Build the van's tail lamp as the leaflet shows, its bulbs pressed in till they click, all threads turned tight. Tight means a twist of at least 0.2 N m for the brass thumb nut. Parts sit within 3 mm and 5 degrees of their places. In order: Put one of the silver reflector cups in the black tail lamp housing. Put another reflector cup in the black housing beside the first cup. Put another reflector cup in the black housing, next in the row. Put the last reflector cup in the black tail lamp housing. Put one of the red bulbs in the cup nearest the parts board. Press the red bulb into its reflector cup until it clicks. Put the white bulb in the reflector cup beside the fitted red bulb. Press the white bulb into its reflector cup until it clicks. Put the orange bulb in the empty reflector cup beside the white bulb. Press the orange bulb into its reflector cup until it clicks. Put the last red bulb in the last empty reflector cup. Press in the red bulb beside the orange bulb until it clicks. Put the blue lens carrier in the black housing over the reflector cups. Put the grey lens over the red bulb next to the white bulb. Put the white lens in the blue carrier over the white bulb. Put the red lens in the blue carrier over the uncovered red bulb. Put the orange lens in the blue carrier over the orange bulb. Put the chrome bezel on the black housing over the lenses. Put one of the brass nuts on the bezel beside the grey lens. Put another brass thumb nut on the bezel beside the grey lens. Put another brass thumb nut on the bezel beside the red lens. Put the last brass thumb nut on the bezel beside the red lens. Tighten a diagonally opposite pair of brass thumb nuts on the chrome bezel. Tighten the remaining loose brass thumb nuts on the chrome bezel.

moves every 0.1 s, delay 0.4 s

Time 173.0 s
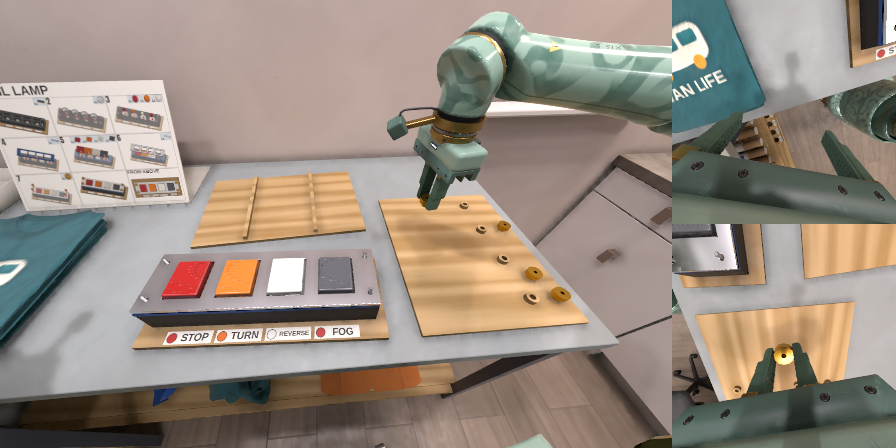C546 R538571328501600501477500597024e604520301 L376567266499600500589500455110e366539201 E486546

R473510480
R485511489
R495509495
R499506498
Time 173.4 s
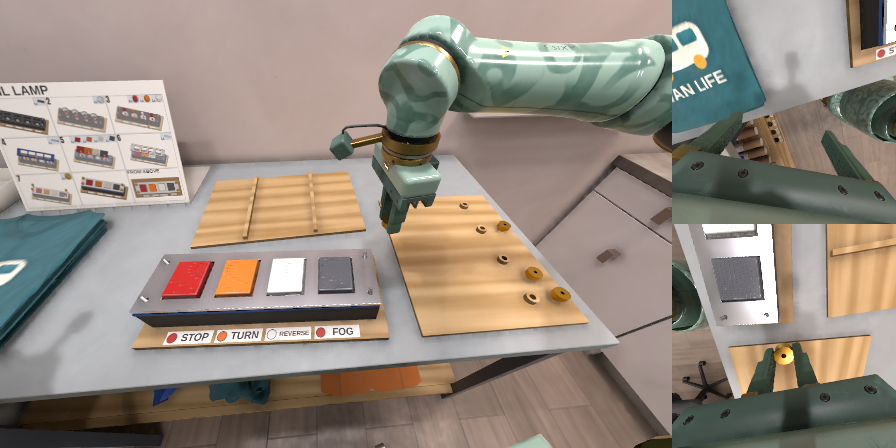C546 R519571314501600501478500598024e590520309 L376567266499600500589500455110e366539201 E486546

R500503500
R500501500
hold
hold
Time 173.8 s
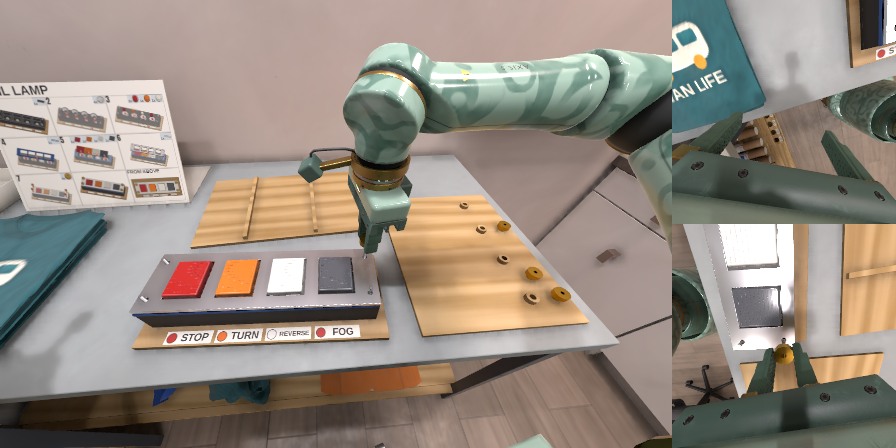C546 R514576310501600500478500598024e586522311 L376567266499600500589500455110e366539200 E486546

R501504499
R501509499
R501509500
R500507500
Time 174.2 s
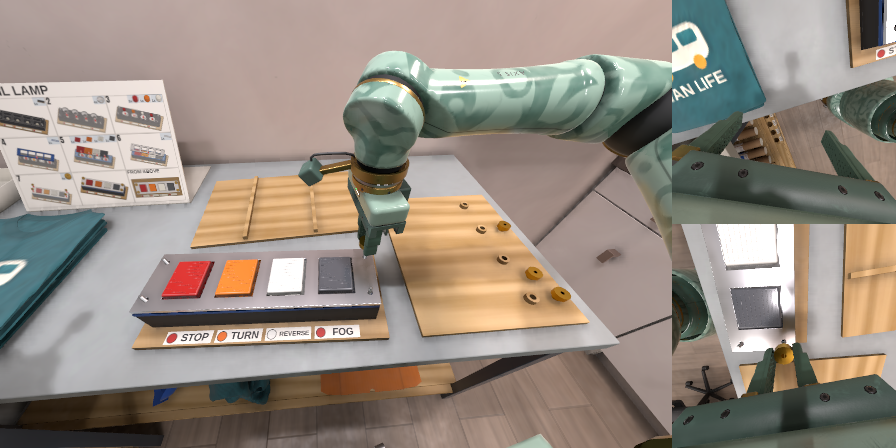C546 R513577310501600500478500598024e586522311 L376567266499600500589500455110e366539200 E486546

hold
R500501499
hold
hold
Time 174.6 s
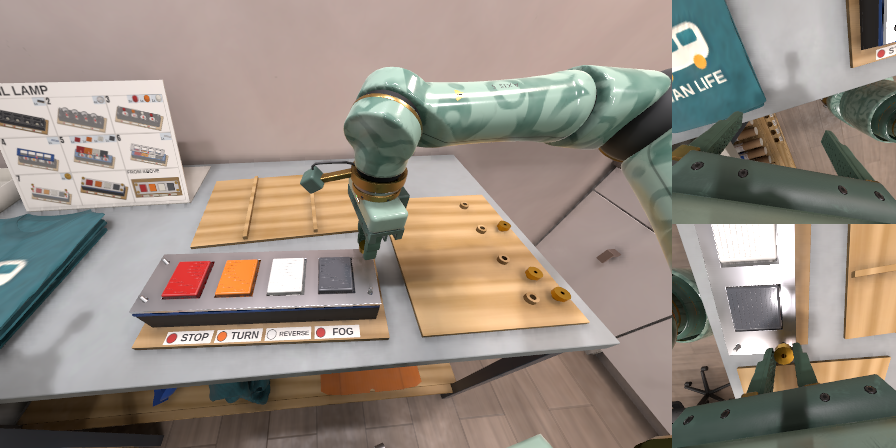C546 R514580310501600500478500598024e586524311 L376567266499600500589500455110e366539200 E486546

R500503500
R500506499500500499510
R500504499500500499508
hold
hold
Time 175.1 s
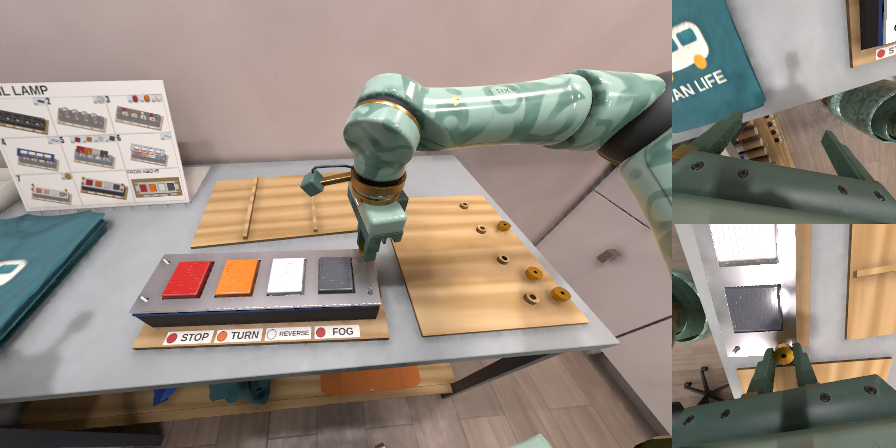C546 R514581310501600500478500598024e586525311 L376567266499600500589500455110e366539201 E486546

R500498500
R500491500
R500484499
R500486499
R501491500
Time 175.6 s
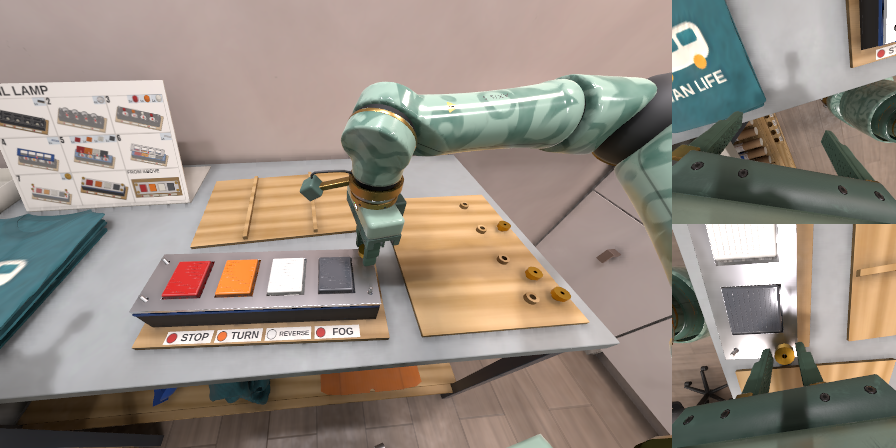C546 R513582310501600500478500598032e586525312 L376567266499600500589500455110e366539200 E486546

R501496500
hold
hold
hold
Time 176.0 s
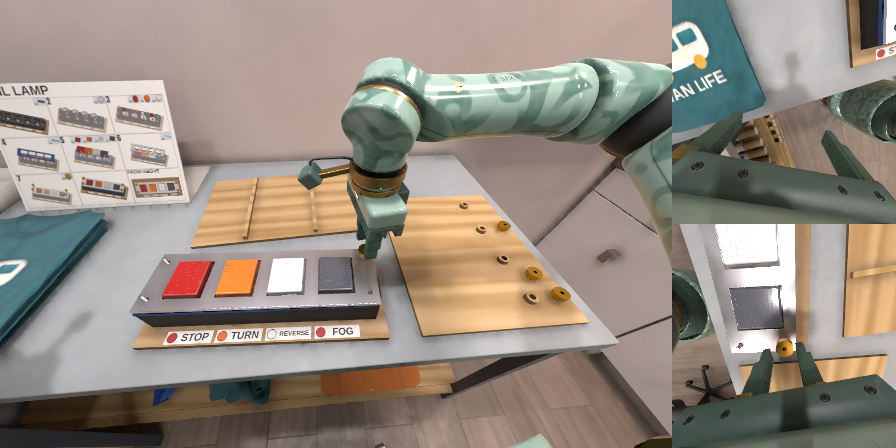C546 R514577310501600500478500598032e586522311 L376567266499600500589500455110e366539201 E486546

R500497499 L500497499
R500489499501500500500e501488496 L501490498e501493499
R500480499e501479492 L501481498501500500500e501485499
R501474498501500501500e501475491 L501474498e502481500
R501474498e501476491 L501473499e501481503
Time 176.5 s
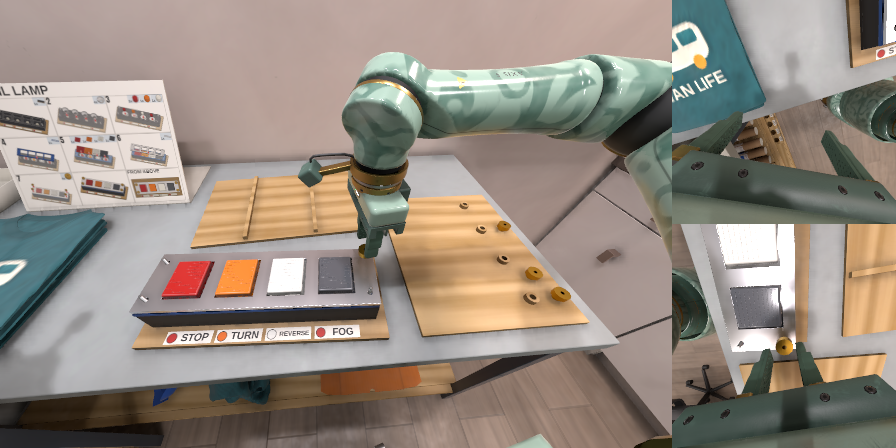C546 R514576310502600500478500598032e586522311 L376566266499600500589500455110e366539201 E486546

R500480500e500480493 L500479501e501483502
R500485500e499485495 L500485500e502485500
R500485500e499484494 L500484500e502484500
R500483500500500500500e499480493 L500483500e502480500
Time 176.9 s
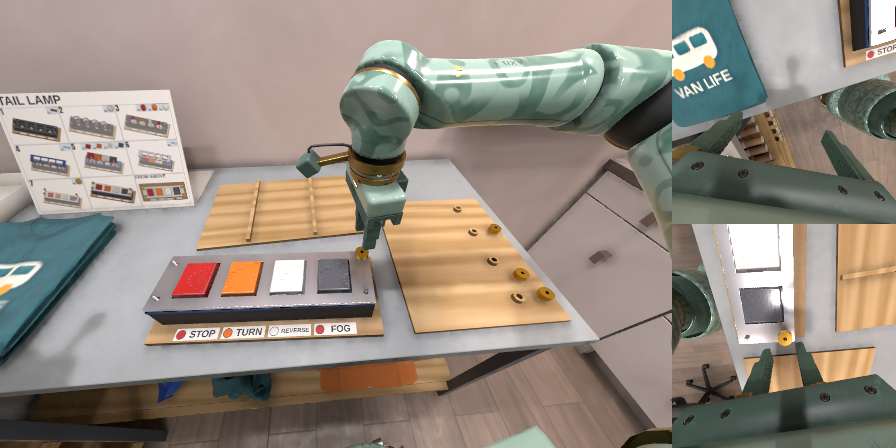C546 R513574314501600501478499598032e585520311 L375564270500600501589501455110e365539205 E486546

R501487500e499482494 L500487500e502480498
R500495501499500500500 L500495501499500500500e501488499
R500500501
hold
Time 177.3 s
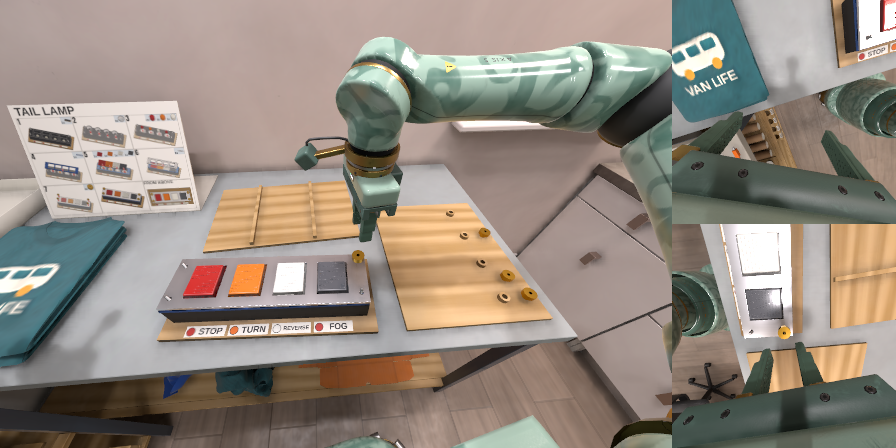C546 R511575318501600501478499598032e584520313 L373566274499600501589501455110e365540209 E486546

hold
hold
R514502504500501500506
R529506511500502500500
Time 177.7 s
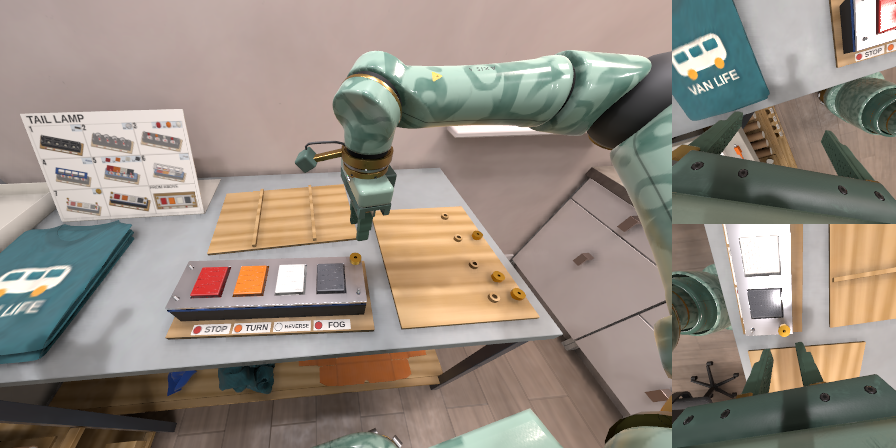C546 R511578320501600500478500598032e583521313 L373568276500600499589500455110e365540211 E486546

R544509516500502500500
R553510519501502500500
R558511520501503499500
R559512521500503499500
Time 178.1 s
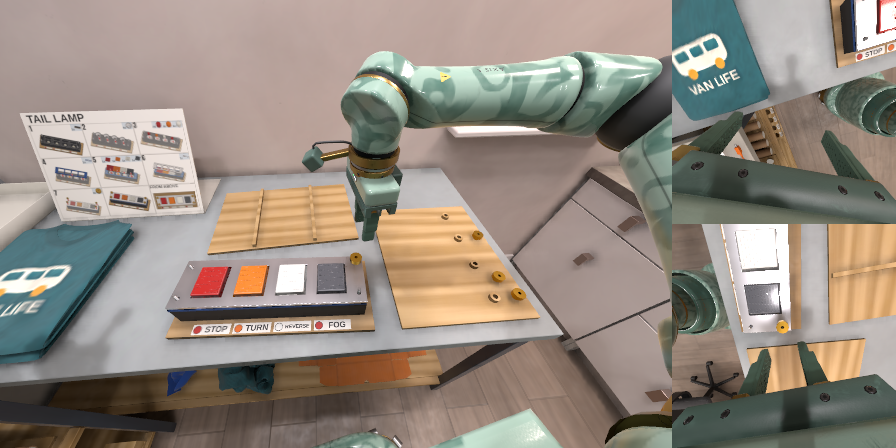C546 R517579322501600500480500598038e589522312 L373568276500600500589500455110e365540211 E486546

R559512522500503500500
R559512521500503500500
R560512521500503499500
R559512522
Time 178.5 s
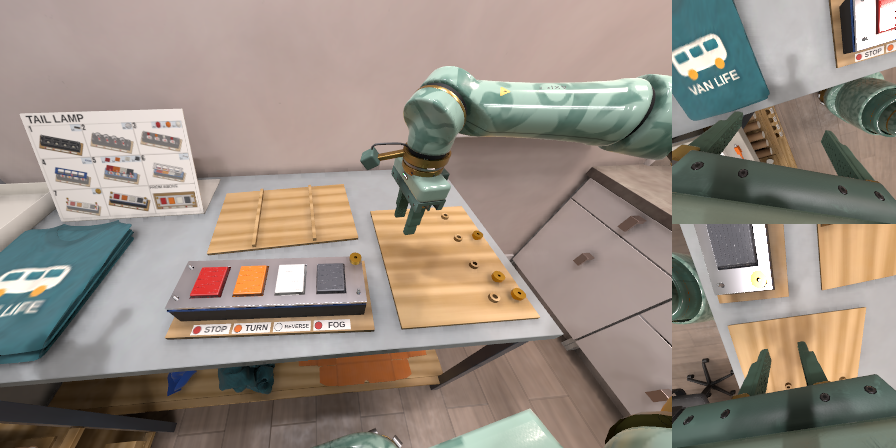C546 R541584331501600500483500599038e607527302 L373568276500600500589500455110e365540211 E486546

R559512522501502499500
R558513521501503499500
R558517521500504499500
R555522520500503499500
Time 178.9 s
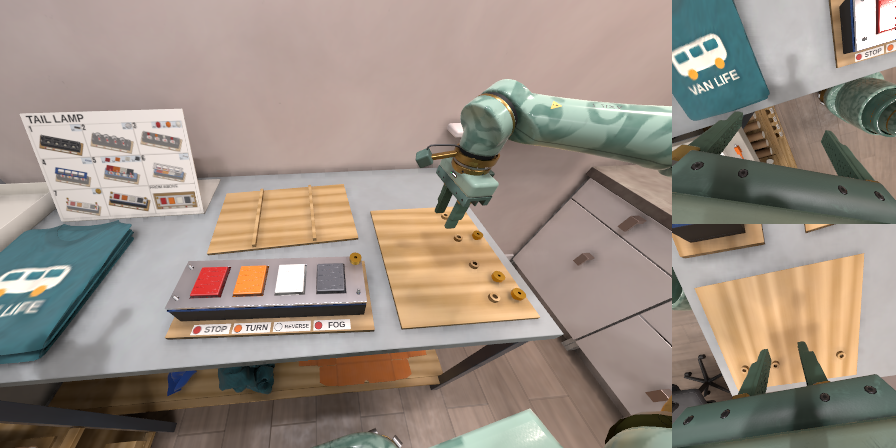C546 R566590341500600499487501599038e619532292 L373568276500600500589500455110e365540211 E486546

R542527516501502499500
R527528510
R513522505
R504514502
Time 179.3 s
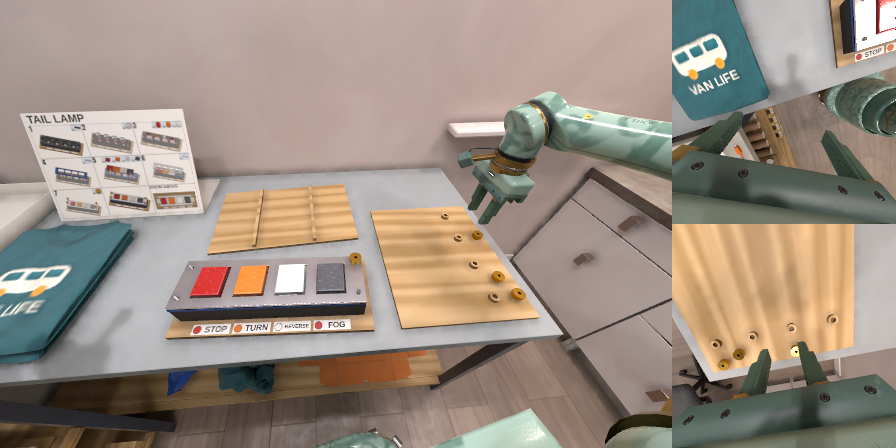C546 R591597350500600499492501600038e624536286 L373568276500600500589500455110e365540211 E486546

R500507501500500500500
R499503500
hold
hold
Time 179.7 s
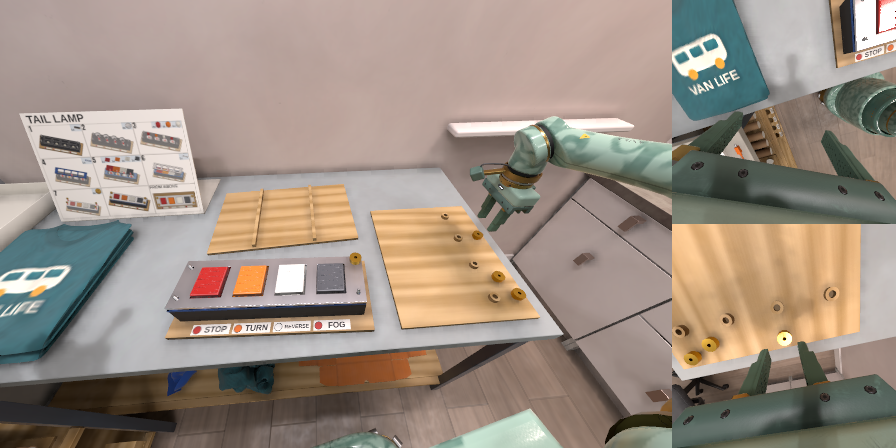C546 R598607353501600500493500600038e624538286 L373568276500600500589500455110e365540211 E486546

hold
R500510500
R499520500
R499522500
R500519500e498501502
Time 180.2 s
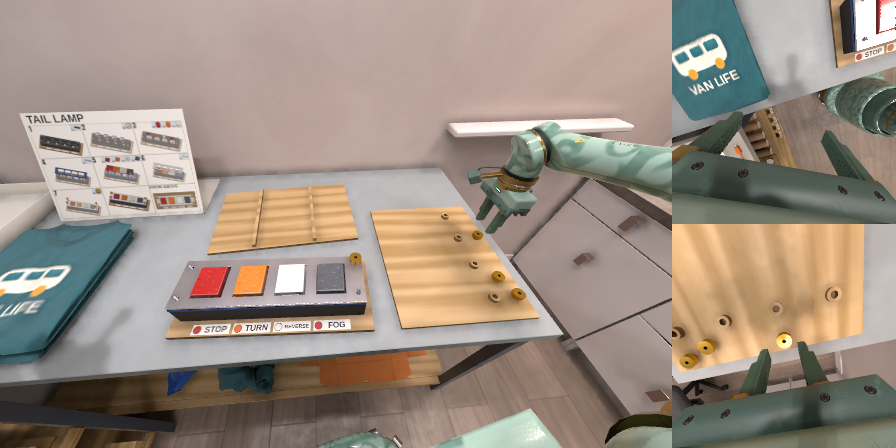C546 R598608353501600499493501600038e624539287 L373568276499600500589500455110e365540211 E486546

R500514499
R500507500501500500480
R500503500
hold
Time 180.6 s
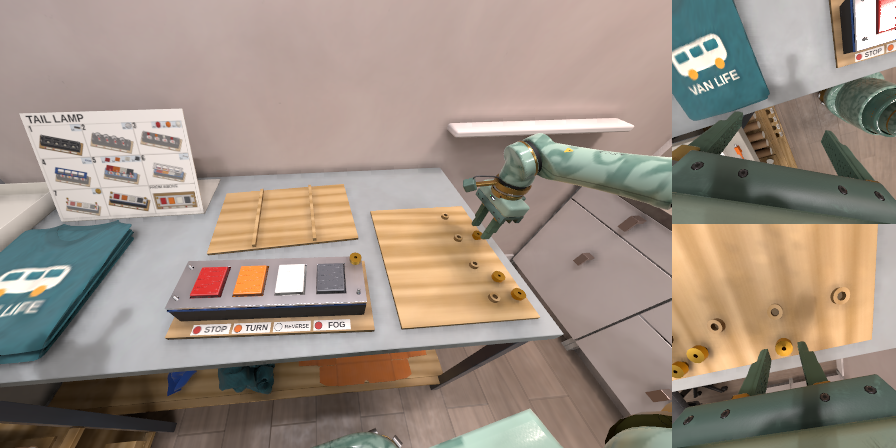C546 R598616353501600499492501600038e623541288 L373568276500600500589500455110e365540211 E486546

hold
R500497499
R500485499
R497471498500500500490
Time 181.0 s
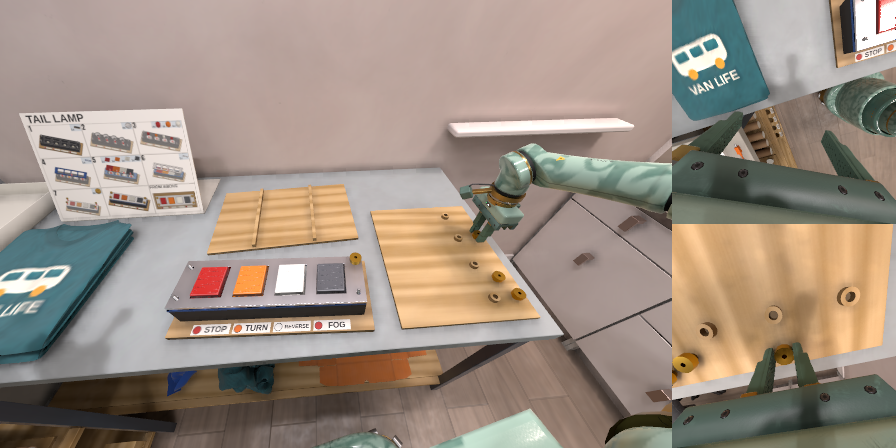C546 R598619353501600500492500600025e622541289 L373567276499600500589500455110e365540211 E486546

R488459493
R479454487
R468459481
R459468476
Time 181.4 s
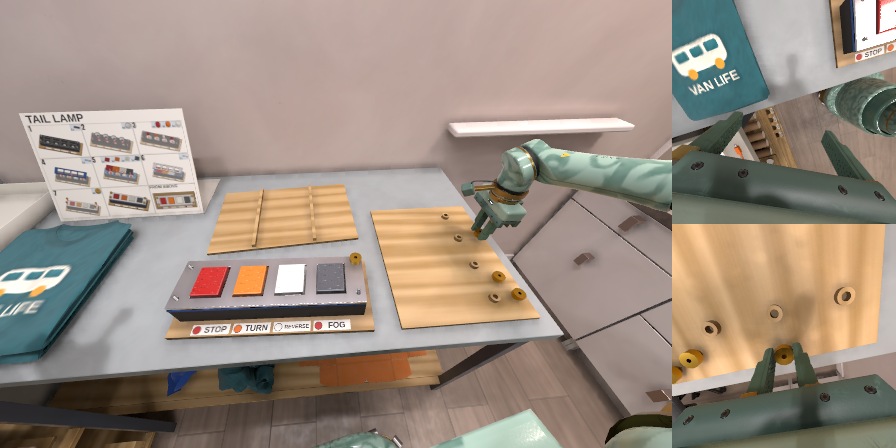C546 R597611352501600500492500600025e624539287 L373567276499600500589500455110e365540211 E486546

R453477473499501500500
R451484472
R450490471
R448493470e487492516
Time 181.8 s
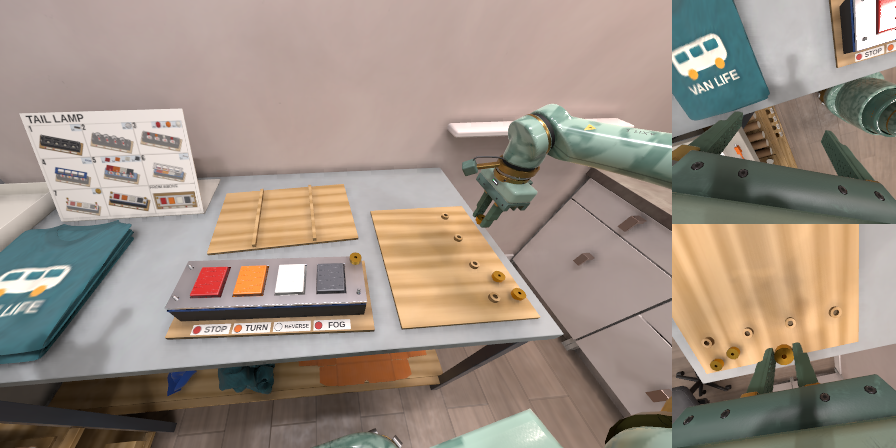C546 R582595344501600501493499600025e625535285 L373567276499600500589500455110e365540211 E486546

R448497469500501501500e483490519
R448498469e479492522
R448500470
R448500470
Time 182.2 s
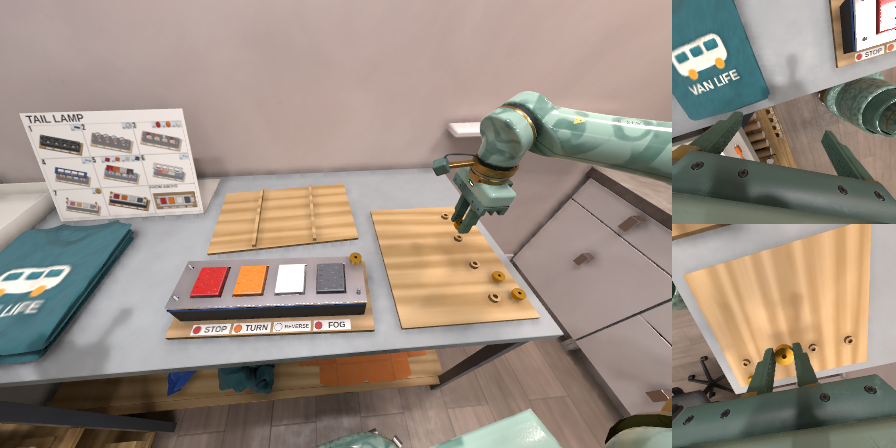C546 R563591333502600500494500600025e621533290 L373568276499600500589500455110e365540211 E486546

R448500469499501501500
R448500469
R449500470
R451502471
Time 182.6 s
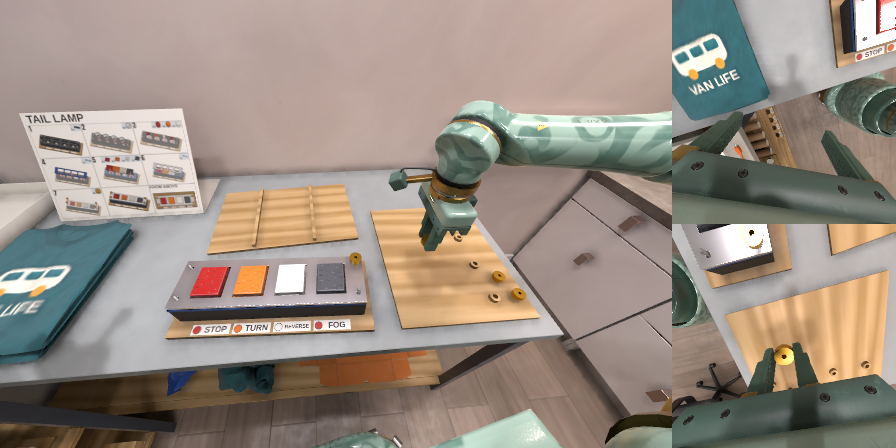C546 R541590320502600501494499600025e610530300 L373567276499600500589500455110e365540211 E486546

R460506476
R470510482
R484511490
R494509496
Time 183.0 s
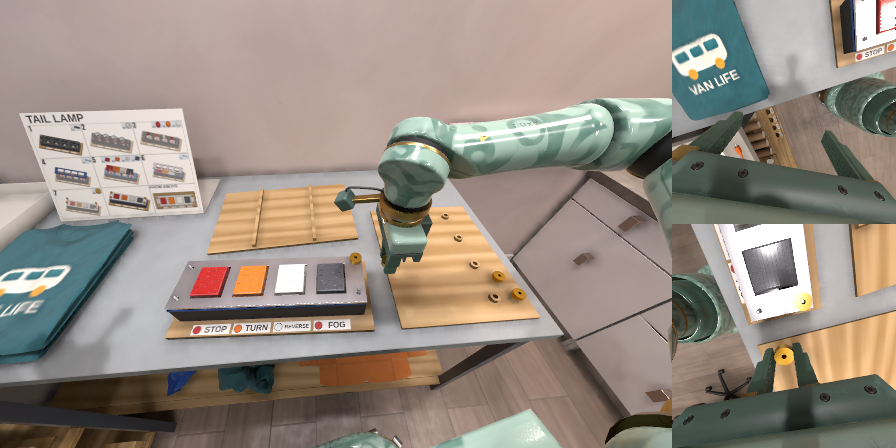C546 R520591307502600501495499600025e591529312 L373567276499600500589500455110e365540211 E486546

R499506499
R500503500
hold
R500500499500501500500
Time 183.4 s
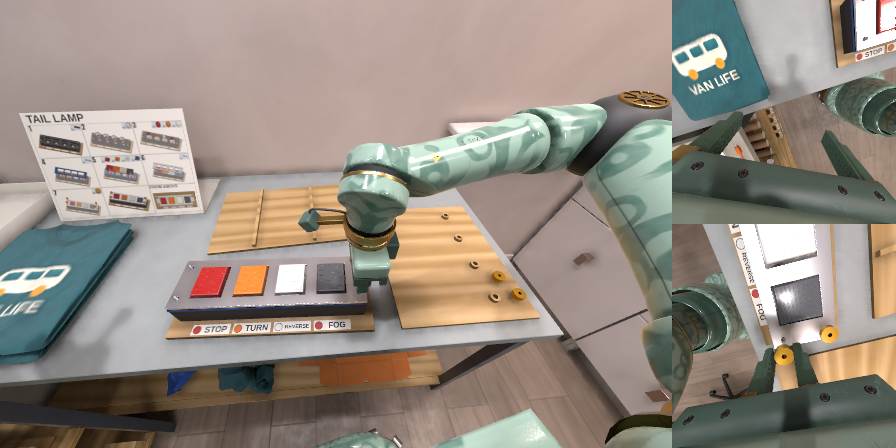C546 R512595303501600501495499600025e582532316 L373567276499600500589500455110e365540211 E486546

hold
hold
R500504499
R501509499
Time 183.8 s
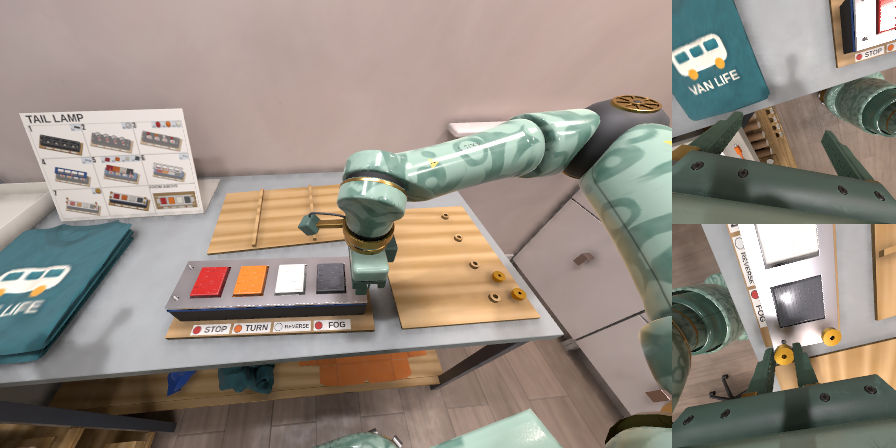C546 R512596303501600501496499600025e582533316 L373567276500600500589500455110e365540211 E486546

R501510499
R500507500
R500504500
hold
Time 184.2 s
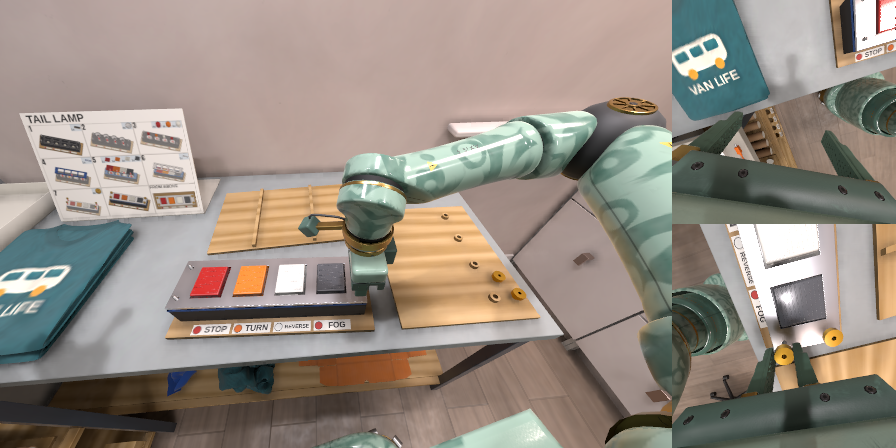C546 R512598302501600501496499600025e582534316 L373567276500600500589500455110e365540211 E486546

hold
hold
R500502499
R500505499500500500510
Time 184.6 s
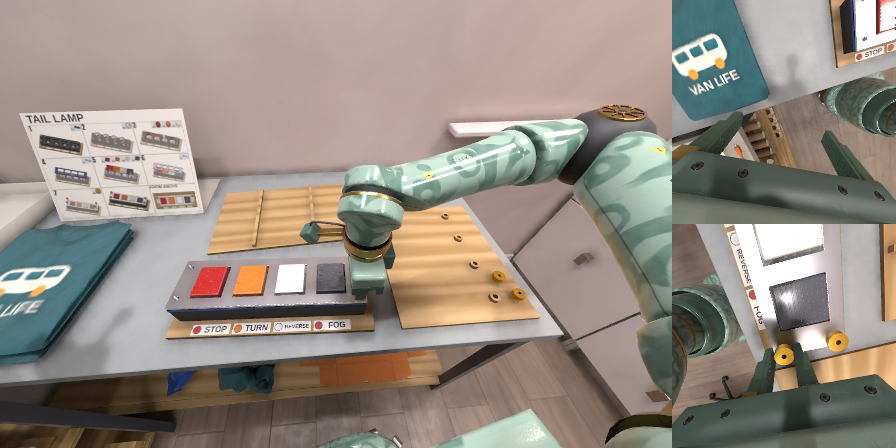C546 R512600303501600501496499600025e582535316 L373567276500600500589500455110e365540211 E486546

R501504500500500500507
hold
hold
R500498499
R500490499
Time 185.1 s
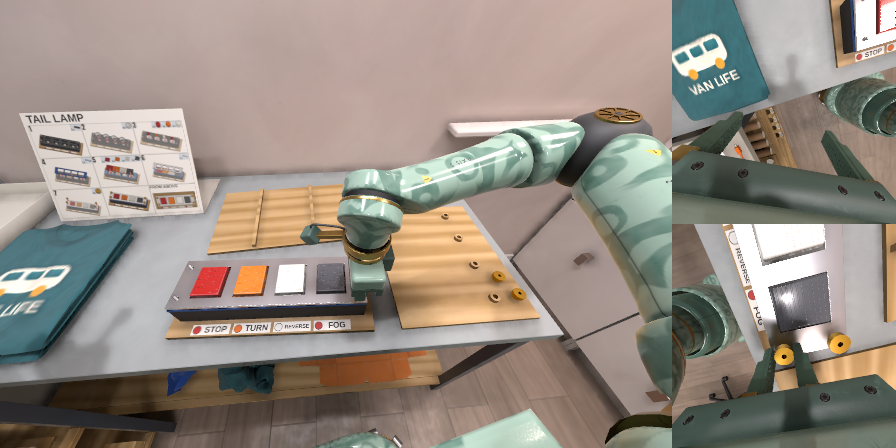C546 R512602302501600501496499600032e582536316 L373567276500600500589500455110e365540211 E486546

R500482500
R500483500
R500489500
R500495499
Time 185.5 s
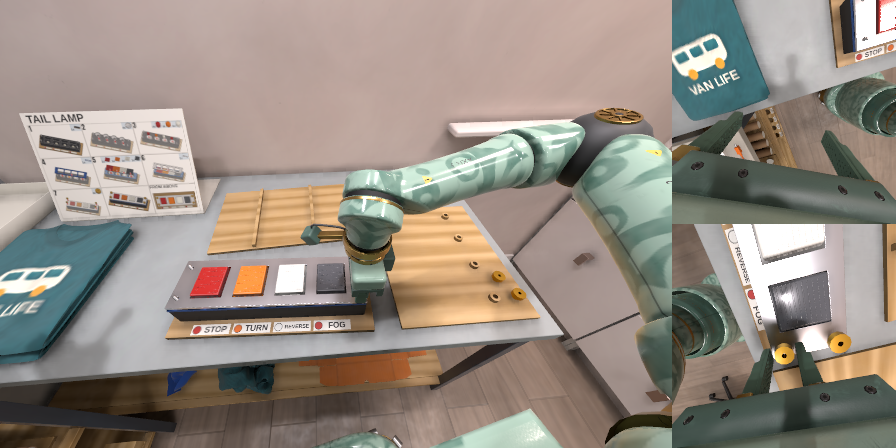C546 R512600302501600501496499600032e582535316 L373567276500600500589500455110e365540211 E486546

hold
hold
hold
B500503499
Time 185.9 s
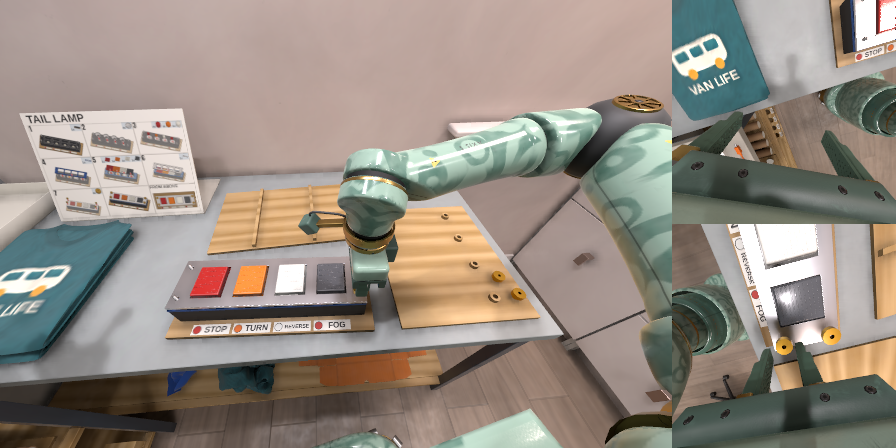C546 R512595302501600501496499600032e582532316 L373567276500600500589500455110e365540211 E486546

B500510496
B501521491
B502531486
R498499500 B503540482
B503547480
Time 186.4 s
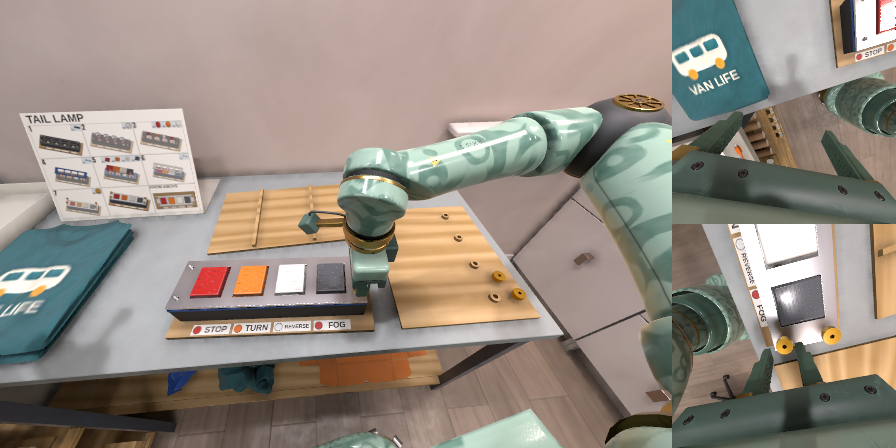C546 R511595302501600501496499600032e581532315 L373567276499600500589500455110e364540211 E486546

B503552478
B503554477
B503554476
B503552478
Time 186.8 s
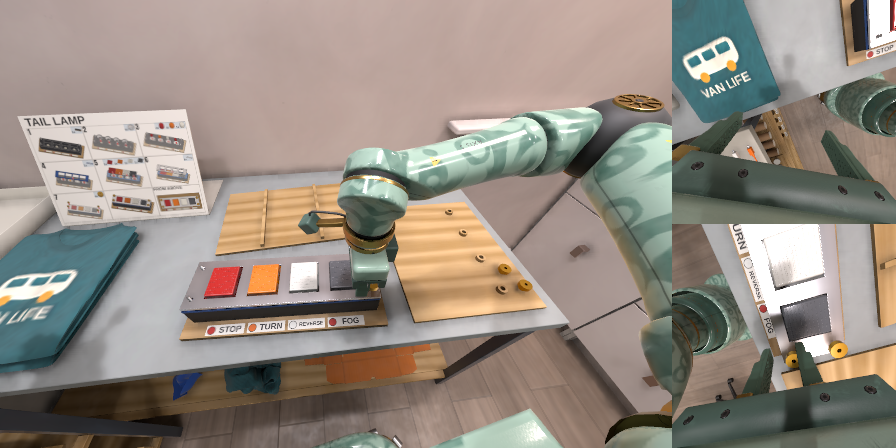C546 R511595302501600501496499600032e582532316 L373567276499600500589500455110e365540210 E486546

B503547480
B503540483
B502532486
B501522490
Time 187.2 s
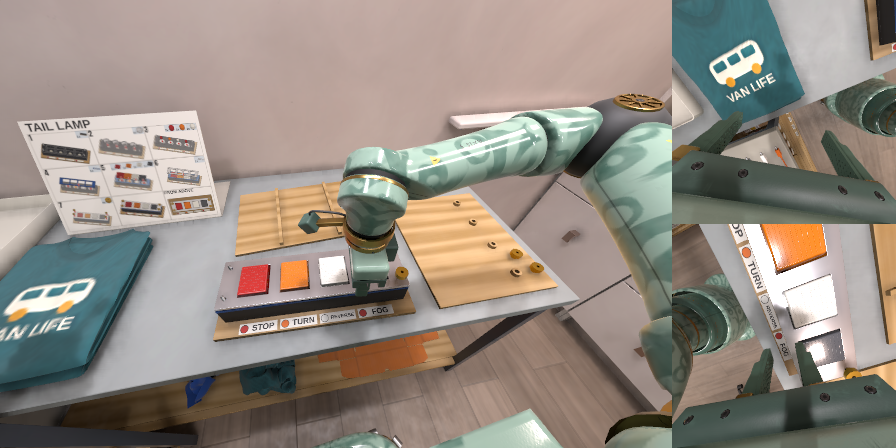C546 R512595303501600501496499600032e581532315 L373567276500600500589500455110e362540211 E486546

B500510495
hold
hold
hold
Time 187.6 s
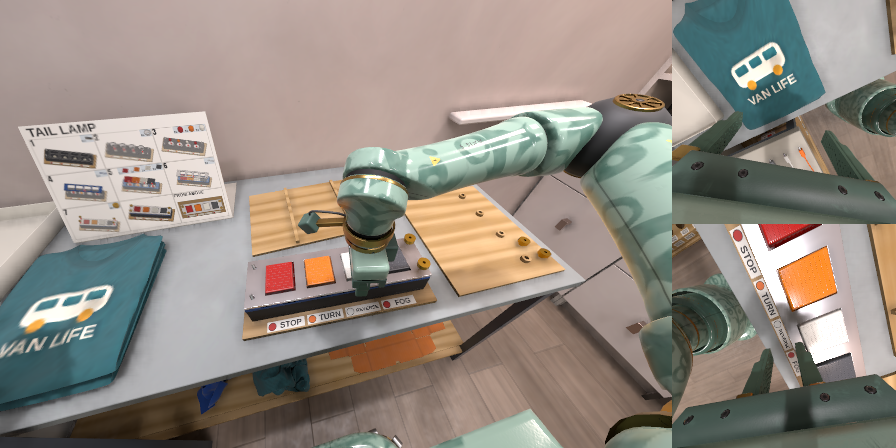C546 R512595303501600501496499600032e582532315 L373568276500600500589500455110e365540211 E486546

hold
hold
hold
R514500506500504500506
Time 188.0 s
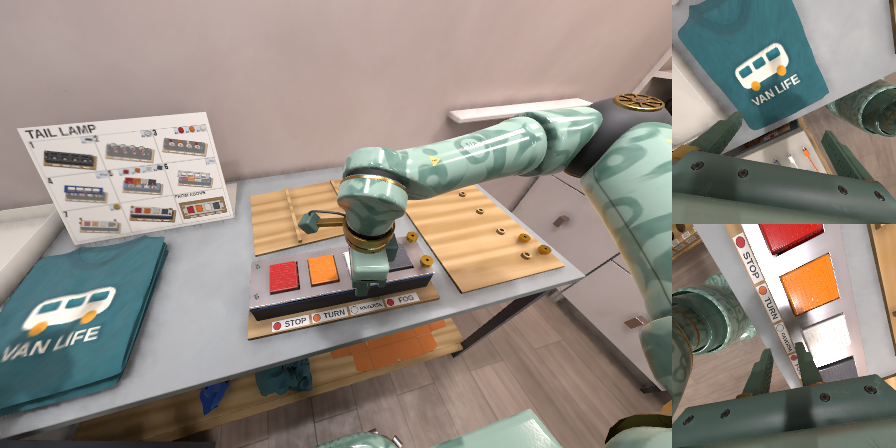C546 R511595303501600501496499600032e582532316 L373567276499600500589500455110e365540211 E486546

R528500514500509500500
R541500520500514500500
R550500523500517500500
R553501524500518500500
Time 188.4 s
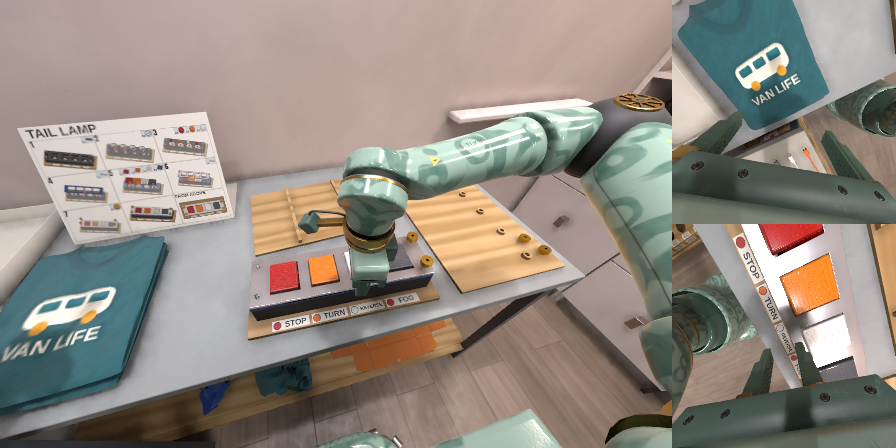C546 R512595303501600501497499600032e585532315 L373567276500600500589500455110e365540211 E486546

R554501525500518500500
R554500525500517499500
R555500525500516499500
R555500524501516499500
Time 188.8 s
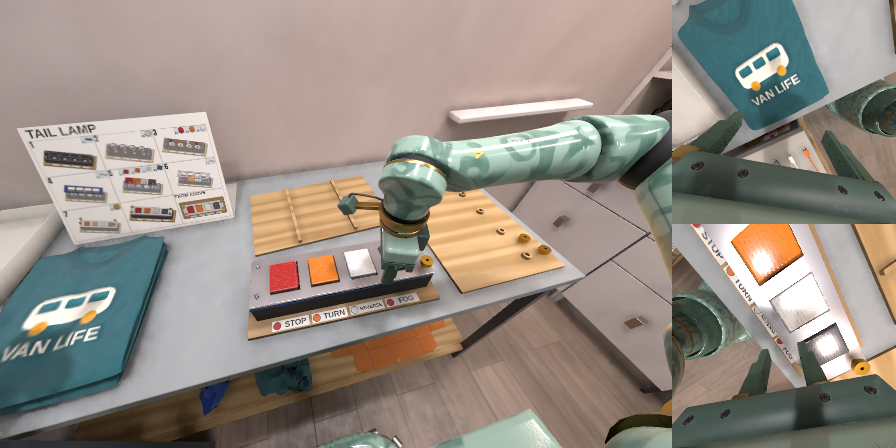C546 R531595312500600500519500598038e605534305 L373567276500600500589500455110e365540211 E486546

R555501523501516499500
R555501522500517499500
R556500522500517499500
R556500521500517499500
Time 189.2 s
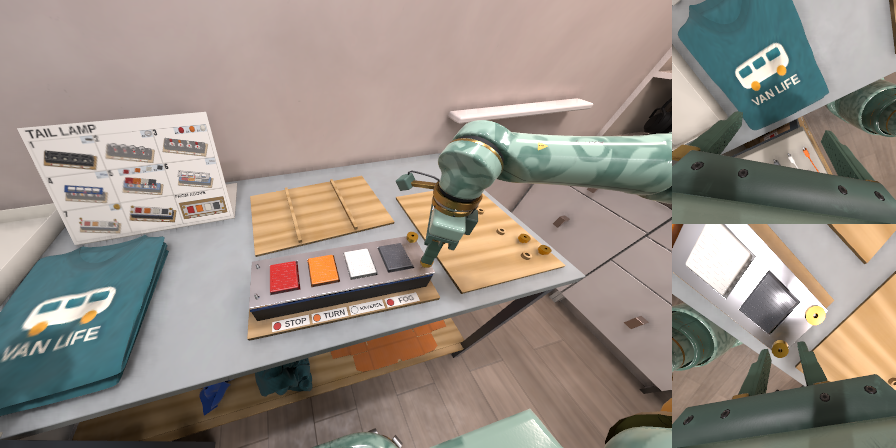C546 R554596323500600500543500590038e621536290 L373567276500600500589500455110e365540211 E486546

R557500520500517500500
R556500520500517500500
R557501520501518499500
R557501519501517499500
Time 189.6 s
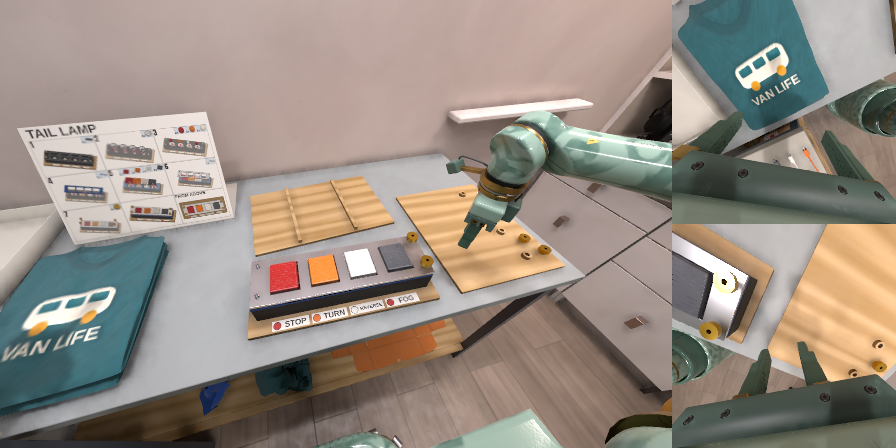C546 R578596333500600500564500577038e629538279 L373567276500600500589500455110e365540211 E486546

R558501518500517499500
R555505517500519499500
R551511516500519499500
R537519512501512499500e497498509
